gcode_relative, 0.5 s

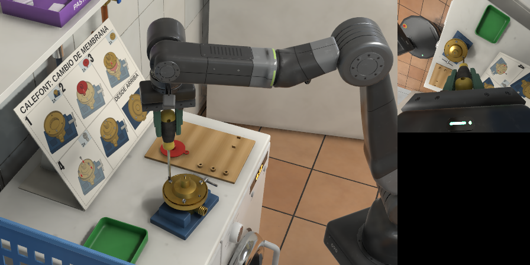R 548 -253 244, 0 0 -100, 97 -25 0, 31. Camera 923 725 1152, -31 -68 -66, -91 40 1

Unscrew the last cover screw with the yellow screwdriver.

G91 G1 X-0.7 Y-0.7 Z-7.2 A0.1 B0.3 C-13.9 S22.3
